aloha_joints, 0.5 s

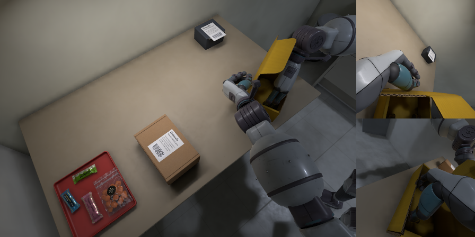R joints 62 44 -44 98 80 -68 -52, 692 -173 22, 11 0 -99, 12 99 1, 91, tips 20 2 153, 30 113 154, 6 113 155. L joints 86 28 -75 78 100 -30 62, 836 -126 138, -23 -93 -27, -90 10 42, 0, tips 21 -48 153, 30 -67 155, 6 -67 155. Torso joints 469. Base. Camera 846 435 776, 22 -40 -89, -91 -41 -4
[1.506, 0.480, -1.312, 1.354, 1.744, -0.520, 1.078, 0.00, 0.021, -0.048, 0.153, 0.030, -0.067, 0.155, 0.006, -0.067, 0.155, 1.077, 0.768, -0.762, 1.707, 1.400, -1.194, -0.901, 0.76, 0.020, 0.002, 0.153, 0.030, 0.113, 0.154, 0.006, 0.113, 0.155, 0.469, 0.000, 0.000, 0.000]

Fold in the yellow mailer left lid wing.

[1.506, 0.491, -1.310, 1.367, 1.742, -0.522, 1.082, 0.58, 0.021, -0.009, 0.152, 0.030, -0.099, 0.155, 0.006, -0.099, 0.155, 1.070, 0.766, -0.766, 1.699, 1.395, -1.187, -0.909, 0.75, 0.022, 0.003, 0.153, 0.030, 0.113, 0.154, 0.006, 0.113, 0.155, 0.469, 0.000, 0.000, 0.000]
